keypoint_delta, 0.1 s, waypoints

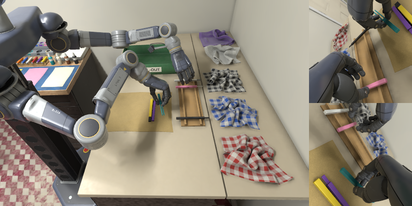R -12 589 614, 5 96 -27, 98 0 19, 5, tips 15 35 125, 21 55 126, 4 56 125, -12 51 122, -28 52 109. L 98 570 739, 27 96 4, -17 0 98, 24, tips 15 -27 124, 21 -66 126, 4 -66 125, -13 -67 121, -28 -68 109. Base. Camera 641, -5 70 72, 100 7 0

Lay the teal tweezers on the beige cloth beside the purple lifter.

R490504504493499504483499495t501515496i499489496m500497498r500498499l500500500 L515504508508499497497499487t500500500i500498500m500500500r500500500l500500500 B500500500
